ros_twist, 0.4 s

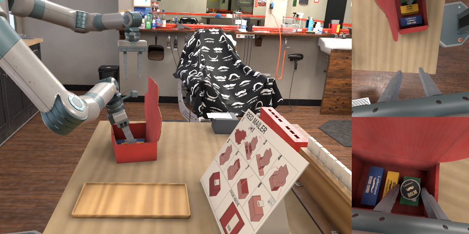R 567 -67 44, 38 1 -93, 1 -100 0, 65. L 607 272 257, 0 0 -100, -100 -1 0, 50. Base. Camera 397 -1377 594, 24 92 -31, 97 -24 3

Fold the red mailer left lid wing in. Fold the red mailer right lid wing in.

right_twist: {linear: {x: -0.001, y: 0.002, z: 0.061}, angular: {x: 0.00, y: 0.00, z: 0.00}}
right_gripper: {position: 0.065}
left_twist: {linear: {x: 0.015, y: -0.048, z: -0.001}, angular: {x: 0.00, y: 0.01, z: 0.00}}
left_gripper: {position: 0.050}
cmd_vel: {linear: {x: 0.000, y: 0.000}, angular: {z: 0.000}}
